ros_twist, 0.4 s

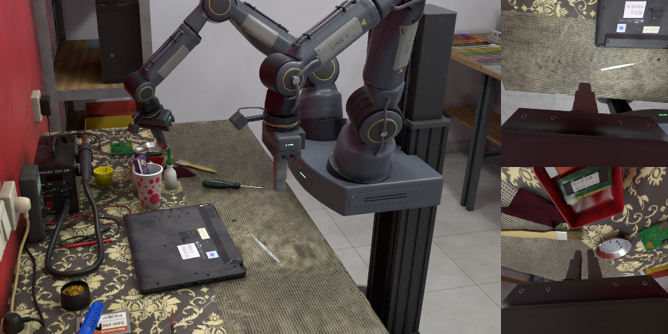R 507 -304 78, -28 -39 -88, 82 -57 -1, 10. L 340 383 233, 0 1 -100, 0 -100 -1, 0. Base. Camera 653 1405 747, -22 -89 -41, -97 24 1

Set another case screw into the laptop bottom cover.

right_twist: {linear: {x: 0.093, y: -0.139, z: -0.082}, angular: {x: -0.05, y: 0.03, z: -0.21}}
right_gripper: {position: 0.010}
left_twist: {linear: {x: 0.000, y: 0.000, z: 0.000}, angular: {x: 0.00, y: 0.00, z: 0.00}}
left_gripper: {position: 0.000}
cmd_vel: {linear: {x: 0.000, y: 0.000}, angular: {z: 0.000}}
